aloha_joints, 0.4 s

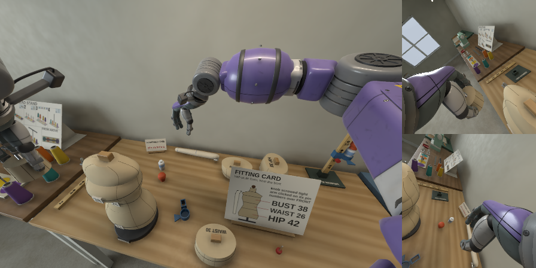R joints 126 46 -103 99 79 -56 38, 574 -140 363, 0 0 -100, 94 34 0, 40, tips 15 20 124, 24 74 125, 6 75 125, -10 40 66. L joints 127 47 -89 116 71 -115 112, 474 220 429, 1 1 -100, -62 -79 -2, 46, tips 15 -17 124, 24 -77 125, 6 -78 125, -10 -43 55. Torso joints 478. Base. Camera 145 -32 646, 76 -31 -57, -38 -93 0
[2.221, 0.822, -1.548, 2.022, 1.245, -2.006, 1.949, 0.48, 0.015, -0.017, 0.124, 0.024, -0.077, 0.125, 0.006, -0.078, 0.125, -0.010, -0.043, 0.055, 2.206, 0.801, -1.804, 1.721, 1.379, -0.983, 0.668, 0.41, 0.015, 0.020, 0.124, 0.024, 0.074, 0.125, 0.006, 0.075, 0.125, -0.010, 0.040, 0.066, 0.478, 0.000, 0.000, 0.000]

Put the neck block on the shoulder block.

[2.220, 0.824, -1.549, 2.021, 1.243, -2.004, 1.946, 0.32, 0.017, -0.044, 0.118, 0.023, -0.063, 0.123, 0.006, -0.064, 0.122, -0.010, -0.042, 0.056, 2.206, 0.797, -1.804, 1.718, 1.379, -0.983, 0.669, 0.41, 0.015, 0.020, 0.124, 0.024, 0.074, 0.125, 0.007, 0.074, 0.125, -0.010, 0.040, 0.066, 0.478, -0.042, -0.061, -0.002]
